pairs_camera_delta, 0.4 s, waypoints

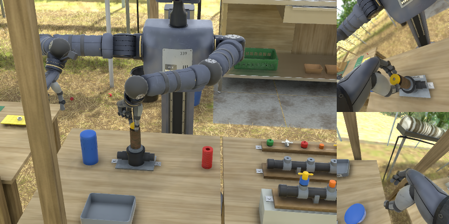R -399 -6 1477, 22 93 28, -68 35 -64, 56, tips 15 12 125, 24 82 125, 6 82 125, -10 40 66, -22 39 60. L -118 43 1495, -1 87 49, 31 47 -83, 28, tips 15 -25 125, 24 -68 125, 6 -67 126, -10 -40 66, -21 -39 60. Base. Camera 930, 0 -87 -49

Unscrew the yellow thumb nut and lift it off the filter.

R: position x=+1 y=+0 z=+0 rotation rx=-0.1 ry=-0.3 rz=-0.1 grip=+1 thumb thumb_x=+0 thumb_y=+0 thumb_z=+0 index index_x=+0 index_y=+0 index_z=+0 middle middle_x=+0 middle_y=+0 middle_z=+0 ring ring_x=+0 ring_y=+1 ring_z=-1 little little_x=+1 little_y=+1 little_z=-1 | L: position x=+1 y=+2 z=+0 rotation rx=-0.5 ry=-7.3 rz=-4.5 grip=-17 thumb thumb_x=+2 thumb_y=-18 thumb_z=-5 index index_x=-1 index_y=+7 index_z=-2 middle middle_x=+0 middle_y=+9 middle_z=-3 ring ring_x=+0 ring_y=+0 ring_z=-3 little little_x=+0 little_y=+0 little_z=-2 | base forward=+0 left=+0 turn_left=+0.0
